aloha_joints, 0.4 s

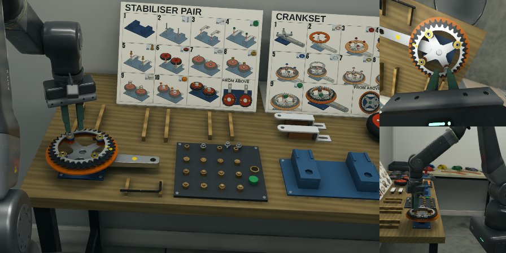R joints 2 32 99 0 49 160, 485 -79 93, 0 0 -100, -31 95 0, 19. Torso joints 478. Base. Camera -441 -231 737, 81 -11 -57, -10 -99 5
[0.033, 0.562, 1.724, 0.002, 0.852, 2.797, 0.18, 0.478, 0.000, 0.000, 0.000]

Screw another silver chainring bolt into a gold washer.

[0.179, 0.581, 1.664, 0.006, 0.894, 2.362, 0.18, 0.478, 0.000, 0.000, 0.000]
